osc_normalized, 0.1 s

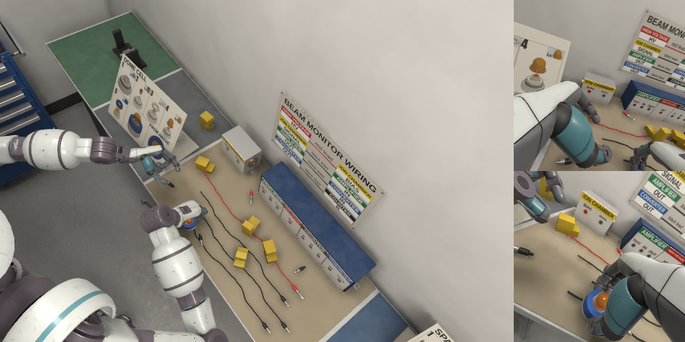R 508 -114 917, -1 0 -100, 94 -35 -1, 47, tips 21 22 153, 34 90 154, 9 90 154. L 589 27 1029, -5 -78 -63, -100 7 0, 29, tips 21 -24 153, 22 -92 155, 9 -54 92. Camera 116 -538 2293, 46 21 -86, 53 -85 8

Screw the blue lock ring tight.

[0.004, 0.003, 0.013, 0.000, 0.000, 0.000, 0.44, -0.012, -0.081, 0.019, 0.000, 0.038, 0.006, 0.000, 0.038, 0.006, 0.000, 0.000, 0.000, 0.000, 0.000, 0.000, 0.50, 0.000, 0.000, 0.000, 0.000, 0.000, 0.000, 0.000, 0.000, 0.000]
